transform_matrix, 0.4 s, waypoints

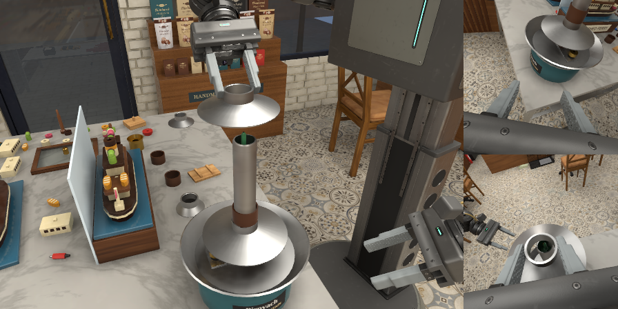R 578 85 424, 20 79 -58, 97 -25 0, 49. L 450 315 168, 62 -52 -59, -64 -77 0, 66. Base. Camera 833 530 615, -41 -75 -53, -87 49 -2
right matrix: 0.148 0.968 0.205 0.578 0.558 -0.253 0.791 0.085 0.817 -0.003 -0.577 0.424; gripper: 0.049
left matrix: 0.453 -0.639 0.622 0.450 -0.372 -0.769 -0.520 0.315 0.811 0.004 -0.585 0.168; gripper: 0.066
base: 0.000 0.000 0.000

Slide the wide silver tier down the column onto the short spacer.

right matrix: 0.144 0.967 0.209 0.587 0.554 -0.254 0.793 0.119 0.820 0.001 -0.572 0.410; gripper: 0.044
left matrix: 0.452 -0.639 0.622 0.450 -0.372 -0.769 -0.520 0.314 0.811 0.003 -0.585 0.169
